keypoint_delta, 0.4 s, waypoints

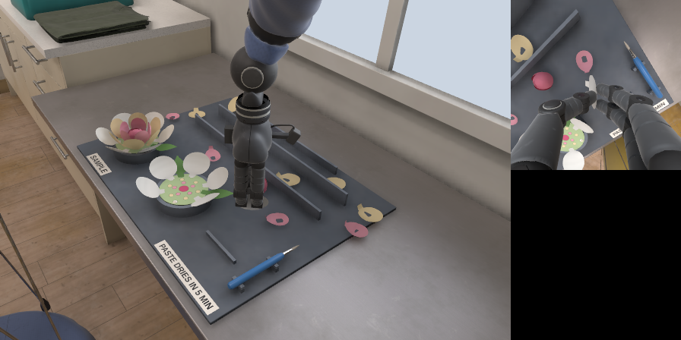R 7 535 637, 0 100 -1, -10 -1 -100, 0, tips 0 -9 177, 15 9 178, -15 10 178. Base. Camera 634, 2 60 80, 100 -3 0

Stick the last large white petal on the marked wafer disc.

R437474466499489562497499563t500506498i500495498m500497499 B500500500
